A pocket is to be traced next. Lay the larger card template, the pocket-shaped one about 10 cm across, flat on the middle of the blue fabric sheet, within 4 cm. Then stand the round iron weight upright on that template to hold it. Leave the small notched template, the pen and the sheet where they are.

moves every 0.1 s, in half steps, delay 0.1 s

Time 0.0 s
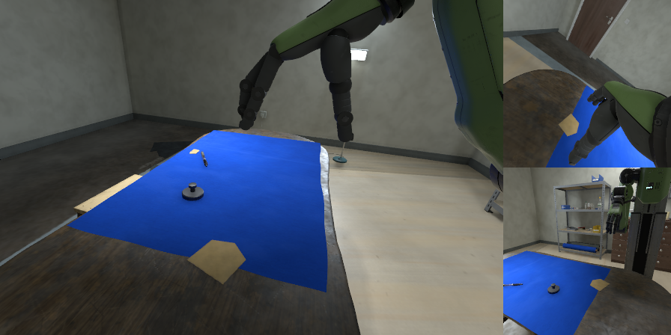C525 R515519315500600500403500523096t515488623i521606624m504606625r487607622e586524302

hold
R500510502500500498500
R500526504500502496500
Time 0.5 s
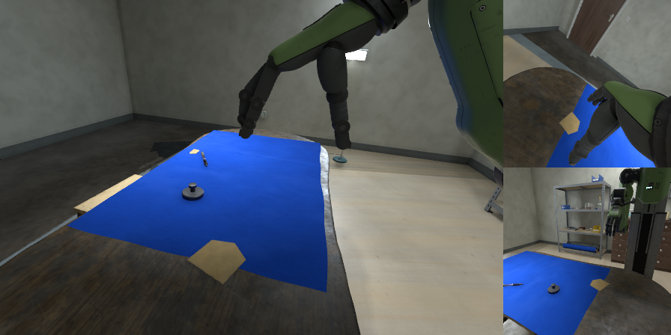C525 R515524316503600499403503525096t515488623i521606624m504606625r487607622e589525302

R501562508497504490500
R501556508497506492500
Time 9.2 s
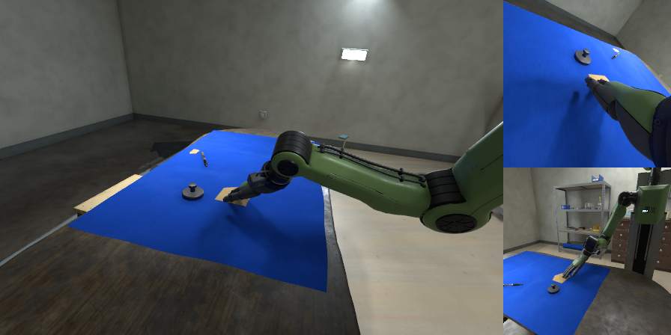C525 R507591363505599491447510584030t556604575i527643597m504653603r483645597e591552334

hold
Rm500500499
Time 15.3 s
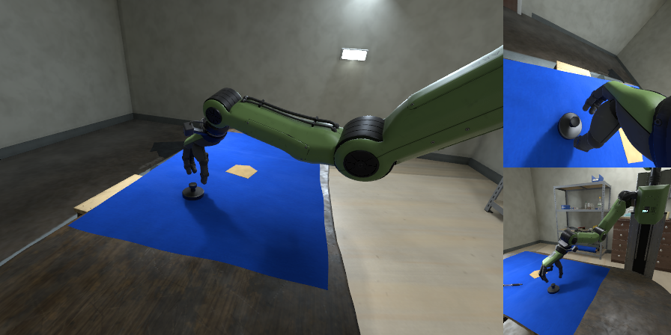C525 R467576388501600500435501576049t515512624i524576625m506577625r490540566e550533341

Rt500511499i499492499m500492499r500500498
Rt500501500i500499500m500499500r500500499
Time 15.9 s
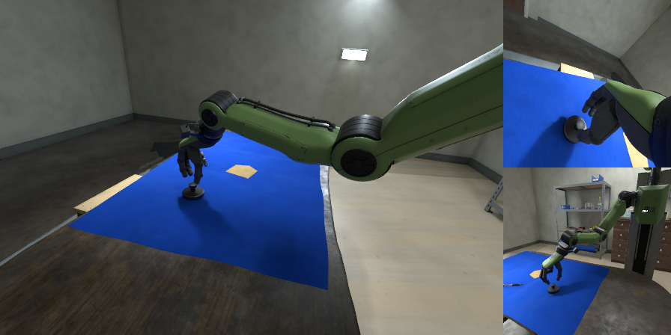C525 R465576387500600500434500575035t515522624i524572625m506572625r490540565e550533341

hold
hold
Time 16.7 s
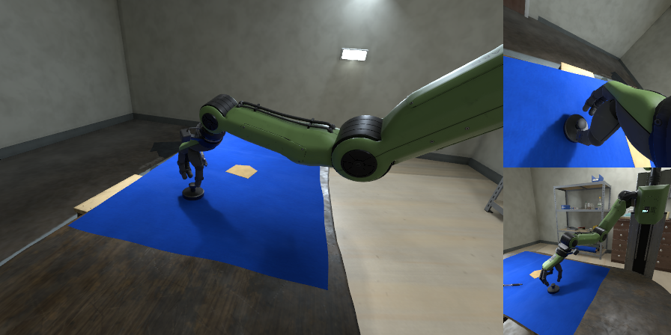C525 R466580388500600500433500574040t515519624i524574625m506574625r490540566e550533340

R500522500t500505500m500496500
R500512500i500496500
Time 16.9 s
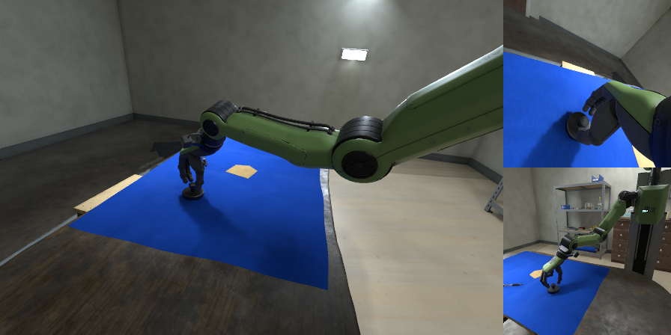C525 R466582388500600500433500574035t515522624i524571625m506572625r490540566e550534340

R500504500t500504500i500496500m500496500
Rt500503500i500496500m500496500
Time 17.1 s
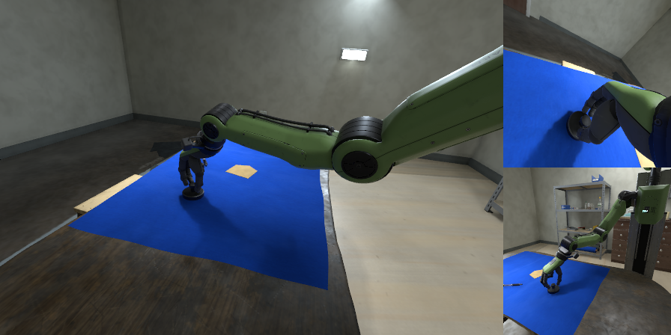C525 R466583388500600500433500574031t515524624i524569625m506570625r490540566e550534340

Rt500503500i500496500m500496500
Rt500503500i500496500m500496500
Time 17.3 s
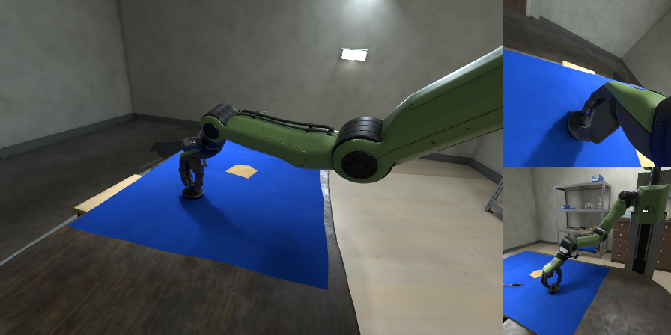C525 R466583388500600500433500574026t515526624i524567625m506567625r490540566e550534340

Rt500503500i500496500m500496500
Rt500504500i500496500m500496500
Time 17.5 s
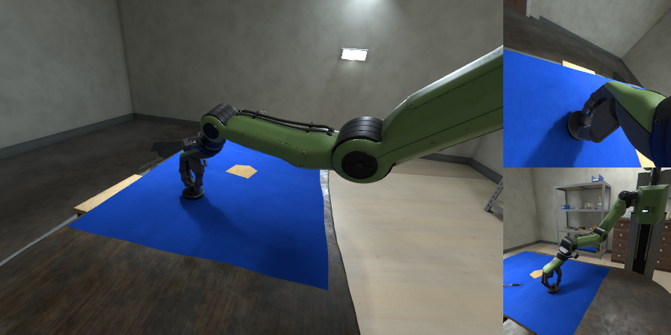C525 R466583388500600500433500574022t515527624i524564625m506565625r490540566e550534340

Ri500495500m500496500
Rt499504500i500498500m500499500
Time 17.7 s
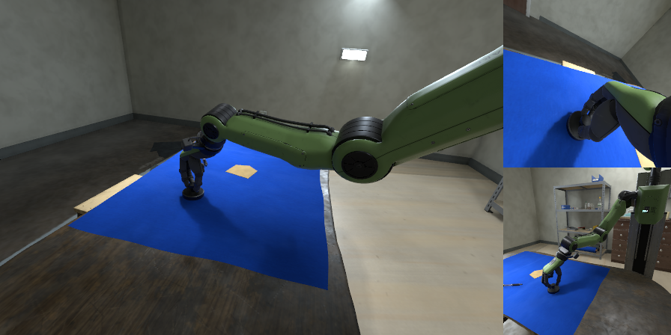C525 R466583388500600500433500574018t516529624i524562625m506563625r490540566e550534340

Rt499499500
Rt500508498i499497499m500497499r500500499
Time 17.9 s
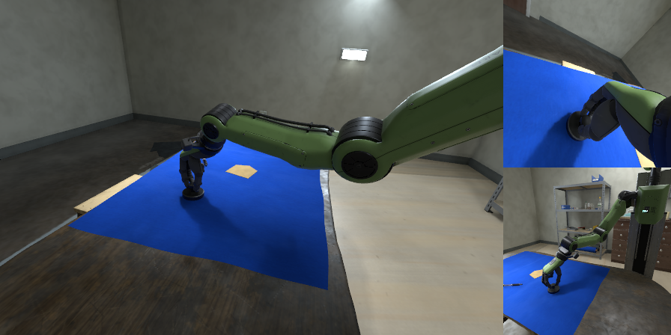C525 R466583388500600500433500574018t515529625i524562626m506563625r490540566e550534340

Rt501516495i499492497m500493497r500500497
Rt503522492i498489496m499490496
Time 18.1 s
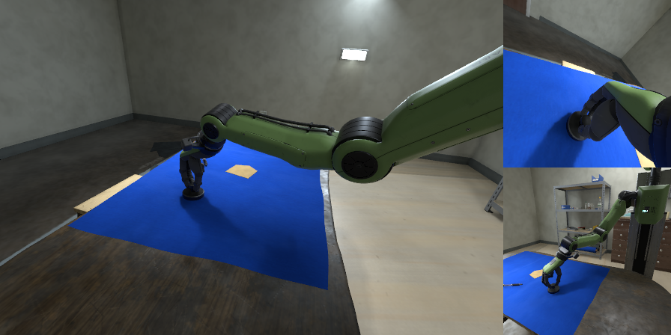C525 R466583388500600500433500574015t515531624i524561625m506562625r490540565e550534340

Rr500500497
Ri498489497m499490496r500500497
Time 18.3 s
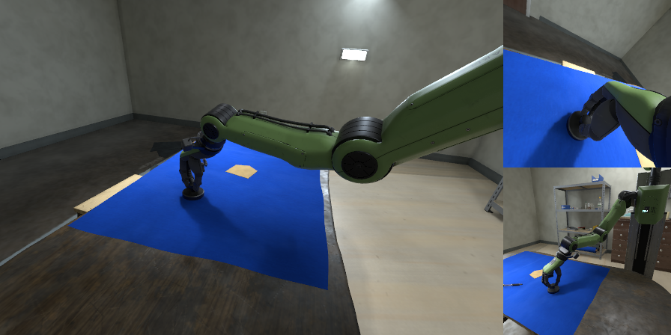C525 R466583388500600500433500574014t515532623i524561625m506561625r490540563e550534340

R500496500m500490496
R500486504i498489496r500500497
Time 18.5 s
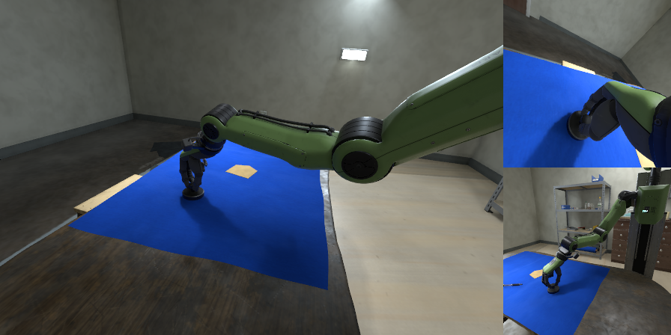C525 R466583388500600500433500574014t516532624i524561625m506561625r490540561e550534340

R503474510500504500500t502520493r500500497
R512464523500510500500
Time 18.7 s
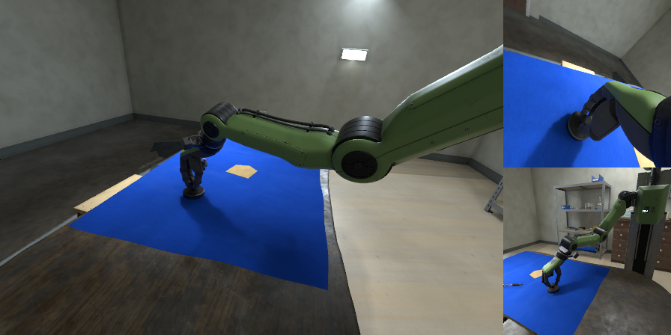C525 R466581389500600500434500575014t516532624i523561625m506561625r490540559e550533341

R523460541500516498500t501520493r500501497
R536464562500524498500
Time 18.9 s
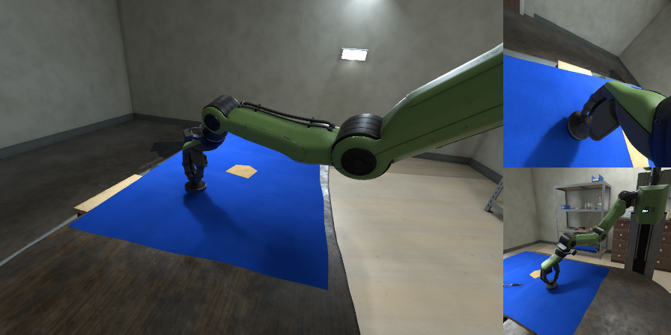C525 R468577393500600500438500579014t516532624i523561625m506561625r490540558e551532343

R545472575500528498500
R554482583500530498500r500501499
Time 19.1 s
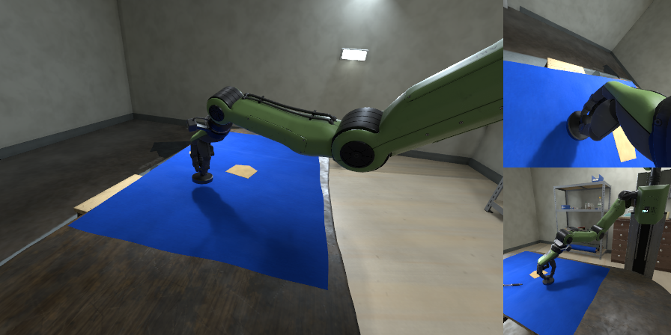C525 R473574401501600499447501585014t516532624i523561625m506561625r490541557e552529347

R558488584500530500500
R562494584500530500500
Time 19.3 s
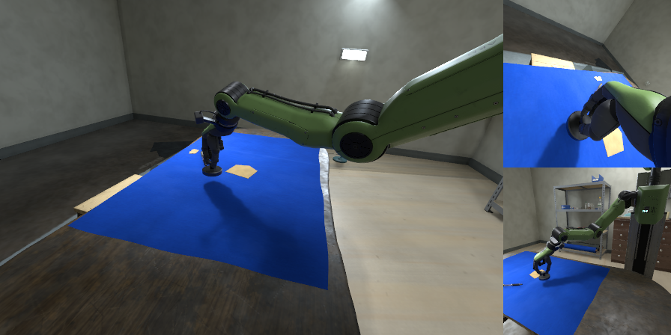C525 R479573411501600499457501590014t516532624i523561625m506561625r490542556e554527351

R564500582502530500500
R561506574502526502500
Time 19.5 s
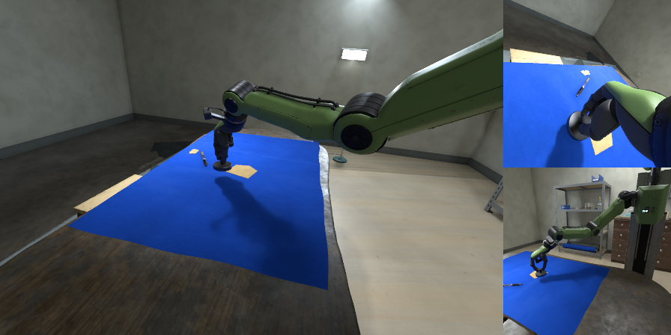C525 R486573420501600499468501595014t516532624i523561625m506561625r490542556e555524355

R558512564502522502500
R547518549502516500500
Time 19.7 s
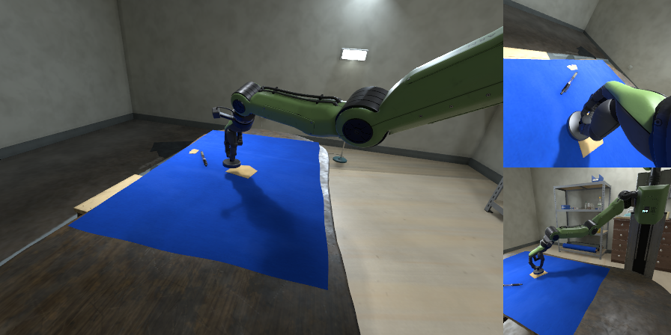C525 R492575427500600500476501597014t516532624i523561625m506561625r490542556e557522358

R536522536502510500500
R521520519
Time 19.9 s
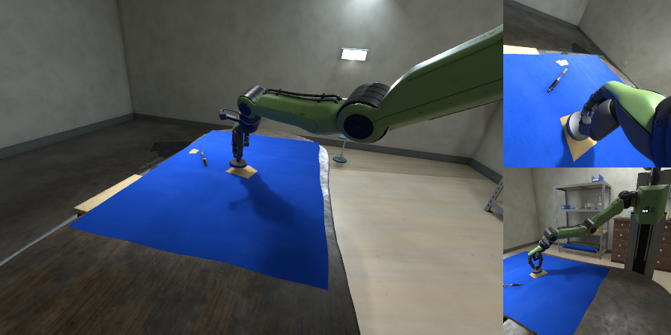C525 R496578432500600500480500598014t516532624i523561625m506561625r490542556e558521359

R510516505
R504508500500500500500
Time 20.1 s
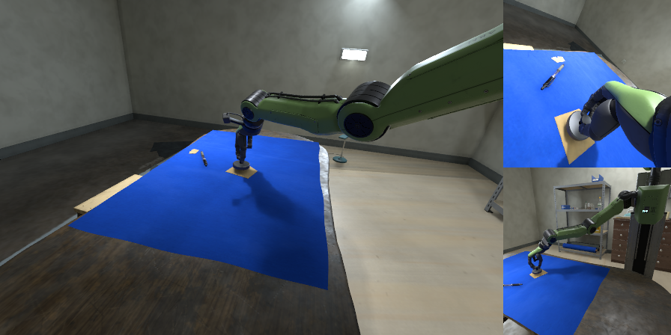C525 R498580433500600500481500598014t516532624i523561625m506561625r490542556e558521359

hold
hold
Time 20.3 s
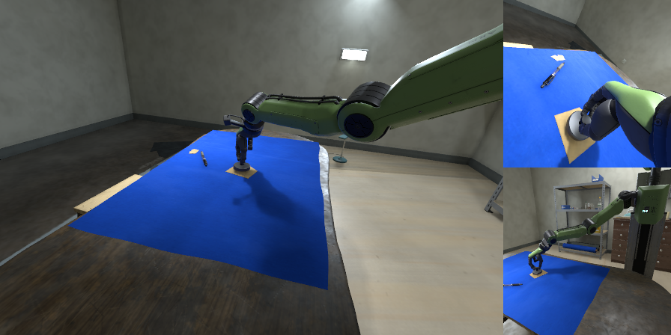C525 R498580433500600500481500598014t516532624i523561625m506561625r490542556e558521359

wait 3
R500496498
hold
hold
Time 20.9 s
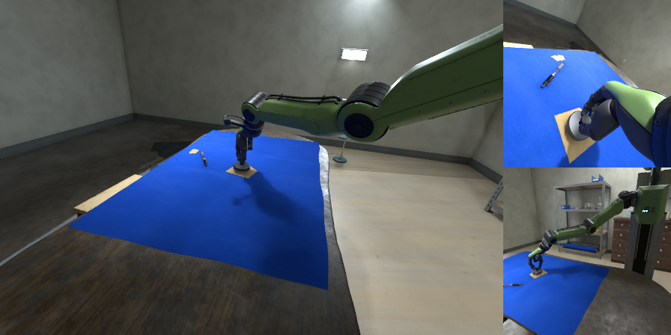C525 R498580432500600500481500598014t516532624i523561625m506561625r490542556e558521359

R500502500500498500500
R500508500
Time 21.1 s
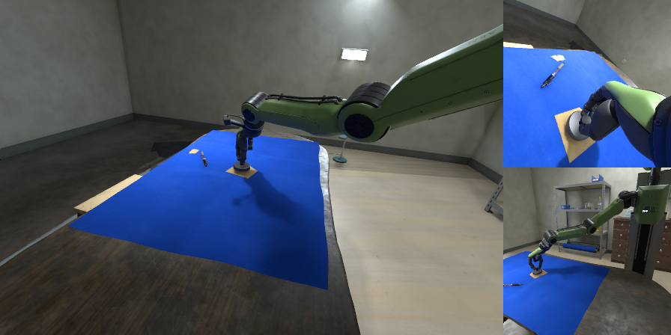C525 R498581433500600500480500598014t516532624i523561625m506561625r490542556e558521359

R498510498500498500500
R498506498
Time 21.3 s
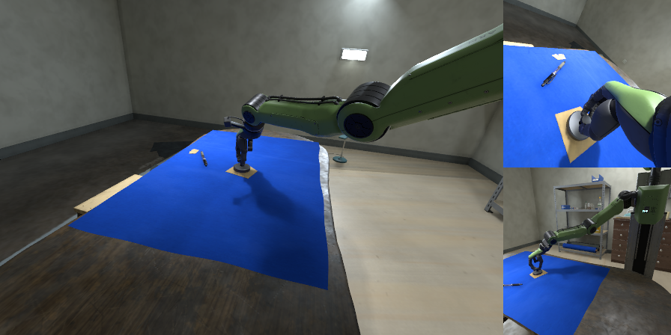C525 R498582432500600500479500598014t516532624i523561625m506561625r490542556e558521359

R500500500
hold
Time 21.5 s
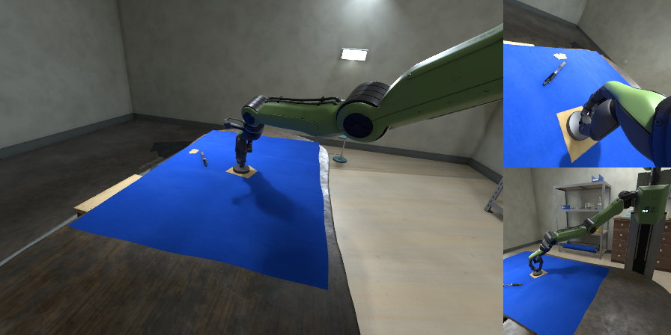C525 R498583432500600500479500598014t516532624i523561625m506561625r490542556e557521359

hold
hold
Rt500520493r500501500
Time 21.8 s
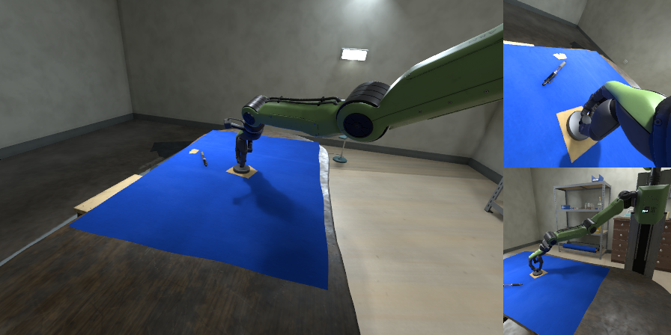C525 R498583432500600500479500598014t516532624i523561625m506561625r490542556e557521359

hold
R500500500t500510497i499494498m500495498
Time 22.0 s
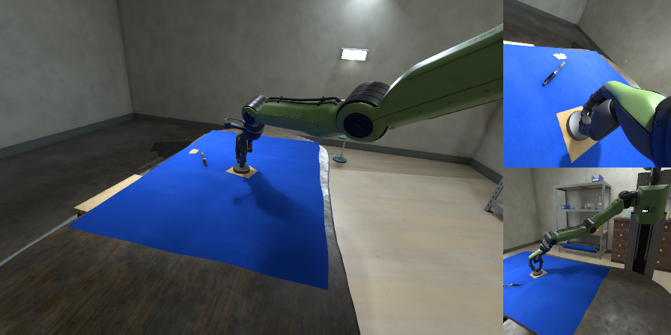C525 R498583432500600500479500598014t515532624i523561625m506561625r490543556e557521359

Rt501500500i500501500m500499500r500499500
Rt501499500i500502500m500501500
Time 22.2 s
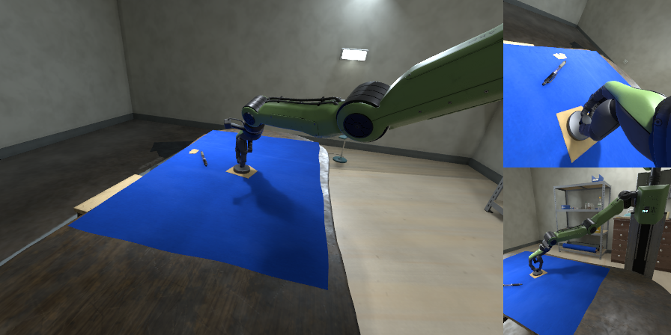C525 R498583432500600500479500598015t515531624i523561625m506561625r490543556e557521359

Rt501498500i500503500m500503500
Rt500497500i500504500m500504500
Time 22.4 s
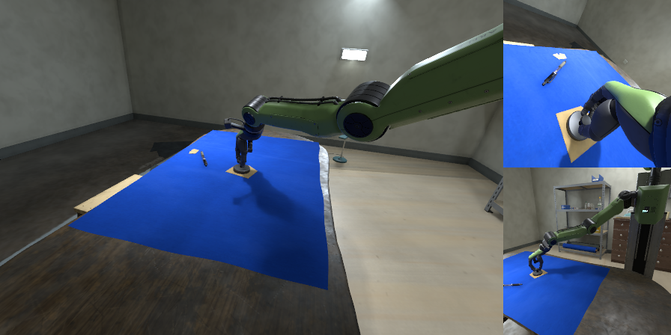C525 R498583433500600500479500598018t516530624i523563625m506563625r490542556e557521359

Rt500496500i500505500m500505500r500499502
Rr500499505
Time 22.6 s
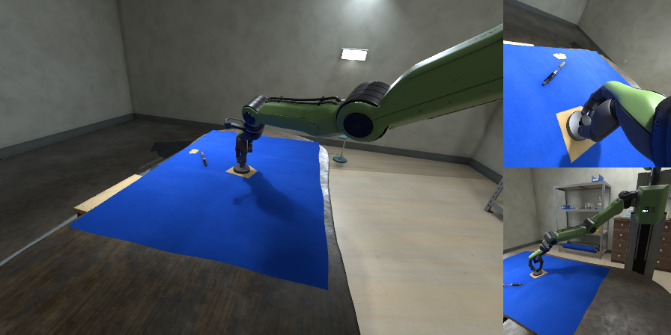C525 R498583433500600500479500598023t515528624i523566625m506566625r490542556e557521359

Rr500498506
R498494500t500493500i500507500m500508500r500499506
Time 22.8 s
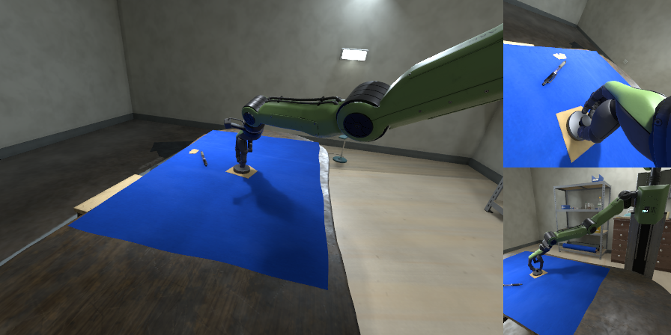C525 R498583432500600500479500598027t515526624i523568625m506568625r490540560e557521359

R498482500500502500500t500484500i500515500m500516500r500500505
R498464502500506500500t500477500i500522500m500522500
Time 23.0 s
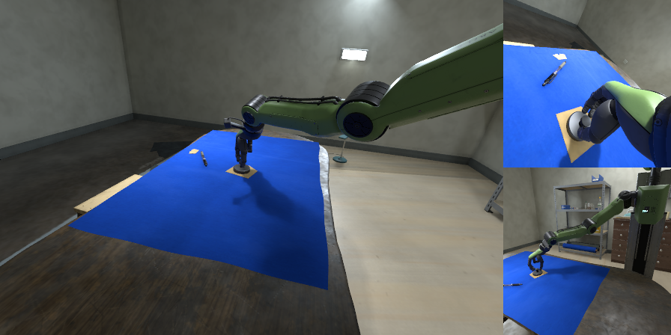C525 R497581433500600500480500598039t515520624i523574625m506574625r490540564e557521359

R500450500500508500500t500479500i500520500m500520500r500500502
R504434496500512500500
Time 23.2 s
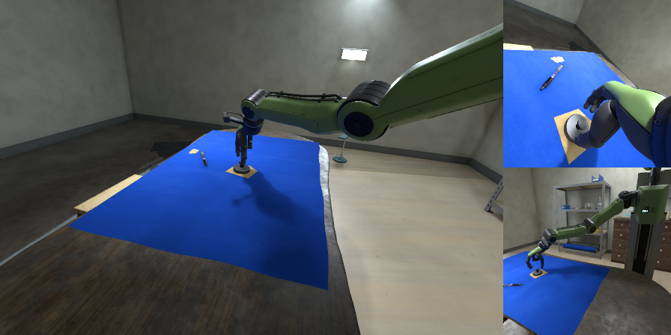C525 R497575433500600500483500599069t515505624i524589625m506589625r490540565e558521360

R509420489500516500500r500500501
R511420485500516500500
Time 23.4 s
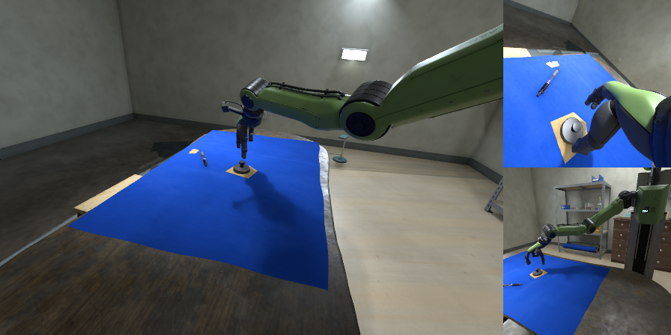C525 R498567432500600500489500599079t515500624i524594625m506594625r490540566e560521361

R513432481500514500500
R513448481500512500500
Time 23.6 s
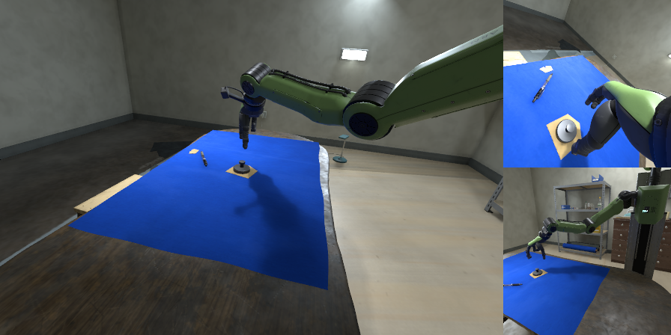C525 R500559430500600500494500600080t515499624i524594625m506594625r490540566e562521362

R513464485500510500500
R507480489
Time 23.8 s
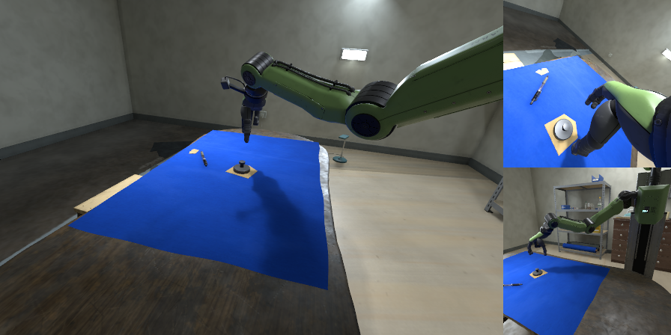C525 R501555428500600501498499600080t515499624i524594625m506594625r490540566e563521363

R502492496498502498500
hold
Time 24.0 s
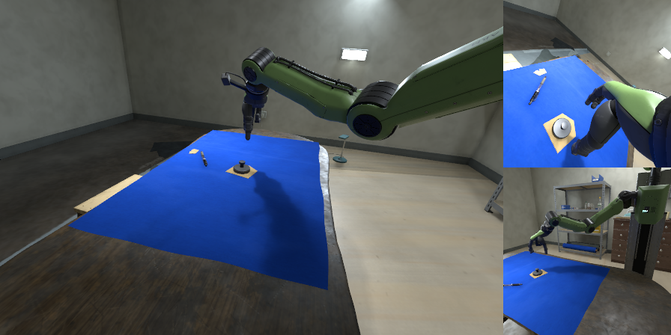C525 R501554427500600500499500600080t515499624i524594625m506594625r490540566e563521363

R500500498500500500500
hold
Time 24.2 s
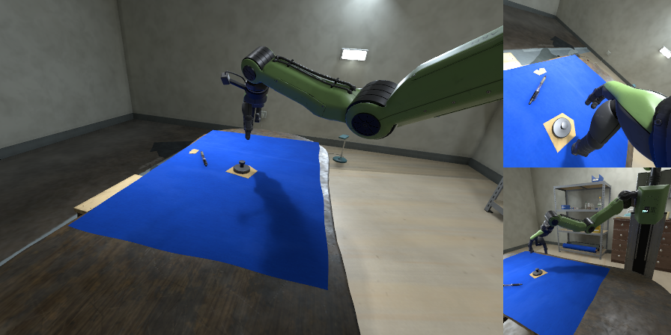C525 R501554427500600500499500600080t515499624i524594625m506594625r490540566e563521363

R500500500
hold
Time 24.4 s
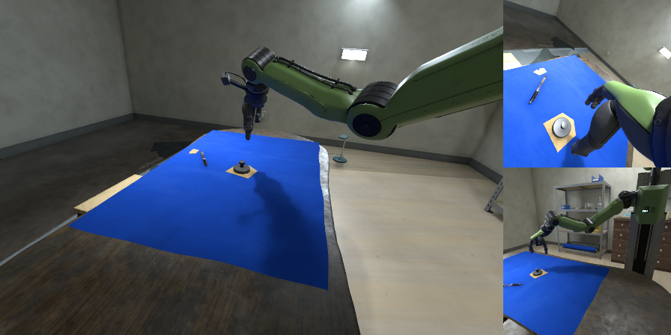C525 R501554427500600500499500600080t515499624i524594625m506594625r490540566e563521363

hold
hold
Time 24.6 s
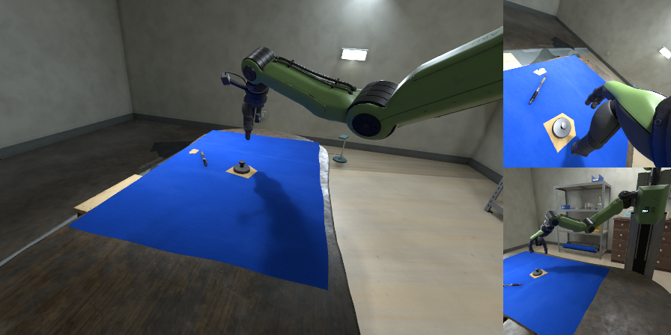C525 R501554427500600500499500600080t515499624i524594625m506594625r490540566e563521363

hold
hold
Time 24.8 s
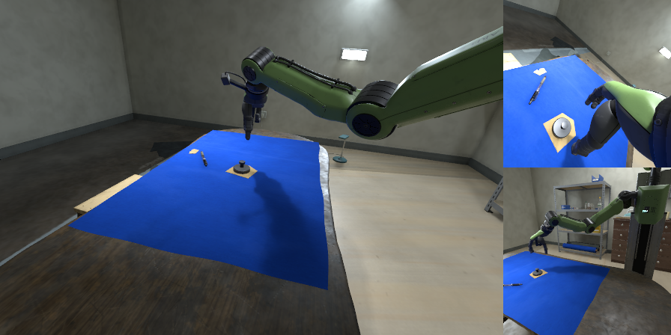C525 R501554427500600500499500600080t515499624i524594625m506594625r490540566e563521363

hold
hold
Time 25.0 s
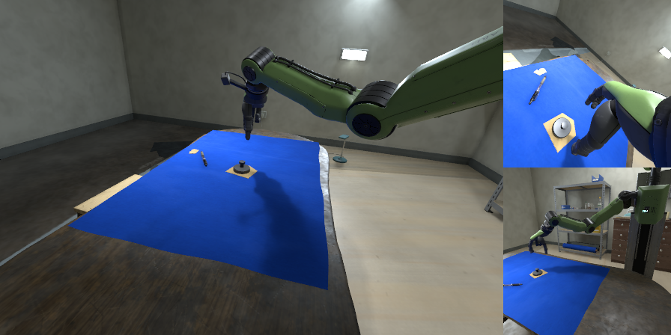C525 R501554427500600500499500600080t515499624i524594625m506594625r490540566e563521363

hold
hold
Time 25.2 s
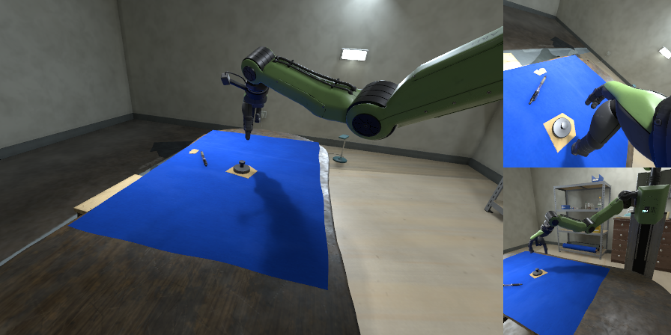C525 R501554427500600500499500600080t515499624i524594625m506594625r490540566e563521363

done
